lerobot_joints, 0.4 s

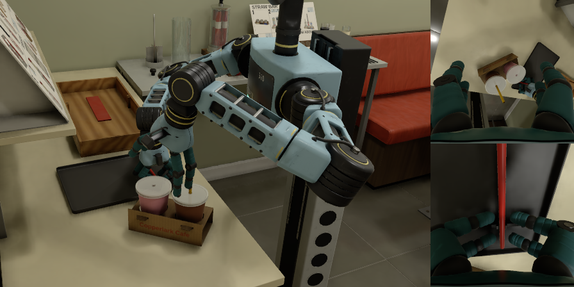R joints 59 31 -80 105 -112 94 59, 388 -74 2, -9 -2 -100, -97 -22 9, 18, tips 19 -17 109, 19 17 109, -19 17 109, -19 -17 109. L joints 87 80 -62 118 -75 92 -9, 428 285 272, 22 -26 -94, 60 -72 35, 112, tips 19 65 131, 19 -66 132, -19 -66 131, -19 66 131. Torso joints 685. Base. Camera 544 1107 769, -24 -85 -47, -97 24 5
{"right_j1.pos": 59.2, "right_j2.pos": 30.5, "right_j3.pos": -79.6, "right_j4.pos": 105.1, "right_j5.pos": -112.4, "right_j6.pos": 93.6, "right_j7.pos": 59.0, "right_grip.pos": 16, "right_thumb_x.pos": 18.6, "right_thumb_y.pos": -16.9, "right_thumb_z.pos": 108.5, "right_index_x.pos": 18.6, "right_index_y.pos": 17.4, "right_index_z.pos": 108.6, "right_middle_x.pos": -18.6, "right_middle_y.pos": 16.8, "right_middle_z.pos": 108.6, "right_ring_x.pos": -18.6, "right_ring_y.pos": -17.1, "right_ring_z.pos": 109.2, "left_j1.pos": 86.6, "left_j2.pos": 79.9, "left_j3.pos": -62.4, "left_j4.pos": 117.8, "left_j5.pos": -75.3, "left_j6.pos": 91.6, "left_j7.pos": -9.4, "left_grip.pos": 100, "left_thumb_x.pos": 18.6, "left_thumb_y.pos": 65.4, "left_thumb_z.pos": 130.9, "left_index_x.pos": 18.6, "left_index_y.pos": -66.0, "left_index_z.pos": 131.5, "left_middle_x.pos": -18.6, "left_middle_y.pos": -65.6, "left_middle_z.pos": 131.0, "left_ring_x.pos": -18.6, "left_ring_y.pos": 65.5, "left_ring_z.pos": 131.1, "t1.pos": 685.4, "forward.pos": 0.0, "left.pos": 0.0, "turn_left.pos": 0.0}

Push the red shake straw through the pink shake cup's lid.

{"right_j1.pos": 59.7, "right_j2.pos": 27.0, "right_j3.pos": -79.0, "right_j4.pos": 97.9, "right_j5.pos": -106.3, "right_j6.pos": 97.2, "right_j7.pos": 55.8, "right_grip.pos": 16, "right_thumb_x.pos": 18.6, "right_thumb_y.pos": -16.8, "right_thumb_z.pos": 108.5, "right_index_x.pos": 18.6, "right_index_y.pos": 17.4, "right_index_z.pos": 109.5, "right_middle_x.pos": -18.6, "right_middle_y.pos": 16.9, "right_middle_z.pos": 108.5, "right_ring_x.pos": -18.6, "right_ring_y.pos": -17.2, "right_ring_z.pos": 109.1, "left_j1.pos": 86.6, "left_j2.pos": 80.0, "left_j3.pos": -62.4, "left_j4.pos": 117.9, "left_j5.pos": -75.2, "left_j6.pos": 91.6, "left_j7.pos": -9.3, "left_grip.pos": 100, "left_thumb_x.pos": 18.6, "left_thumb_y.pos": 65.4, "left_thumb_z.pos": 130.9, "left_index_x.pos": 18.6, "left_index_y.pos": -65.9, "left_index_z.pos": 131.6, "left_middle_x.pos": -18.6, "left_middle_y.pos": -66.0, "left_middle_z.pos": 131.5, "left_ring_x.pos": -18.6, "left_ring_y.pos": 65.3, "left_ring_z.pos": 131.6, "t1.pos": 685.5, "forward.pos": -0.1, "left.pos": 0.0, "turn_left.pos": 0.0}
